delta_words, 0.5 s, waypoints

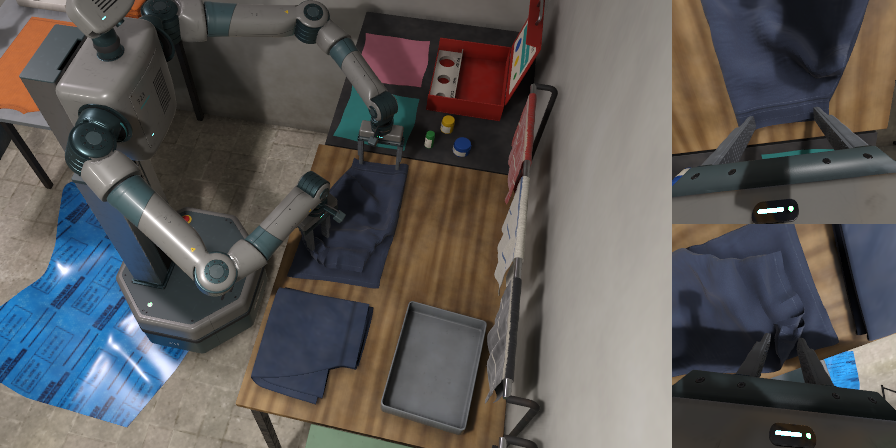R -89 1570 962, 0 100 0, -70 0 -71, 50. L 106 1594 1270, 0 100 -1, -98 0 22, 108. Base. Camera 2436, -2 84 54, 100 2 0

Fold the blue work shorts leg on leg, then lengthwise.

R right 0 L down 24
